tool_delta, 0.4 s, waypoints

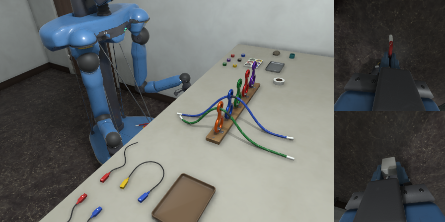R -301 999 905, 2 100 -7, -97 0 -24, 39. L 118 999 1518, 21 98 -1, -5 0 -100, 8. Base. Camera 1442, -4 56 83, 100 6 0

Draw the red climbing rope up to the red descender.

R502500466500500500462 L507500466500500500492 B500500500
